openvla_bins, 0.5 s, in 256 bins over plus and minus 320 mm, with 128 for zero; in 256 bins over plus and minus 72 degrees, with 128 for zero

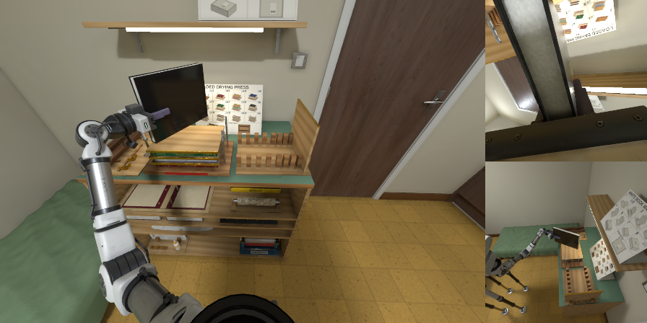R -286 -183 607, 51 -51 69, -86 -35 38, 24. Base. Head 0 39. Camera 551, 0 -78 -63

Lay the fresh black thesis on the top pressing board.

127 146 143 128 131 127 1 128 128 128 128 128
